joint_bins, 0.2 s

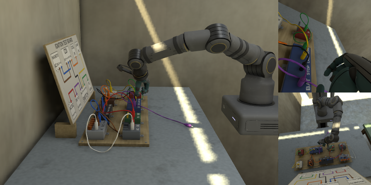R joints -36 61 -54 73 9 74 123, 540 -69 100, 17 -11 -98, -57 -82 -1, 12, tips 14 22 90, 14 56 91, 5 37 60. Torso joints 520. Base. Camera 535 1271 470, 1 -97 -26, -100 -1 1

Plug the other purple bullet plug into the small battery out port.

128 112 131 131 128 156 113 39 128 128 128 128 128 128 128 128 129 128 128 128 128
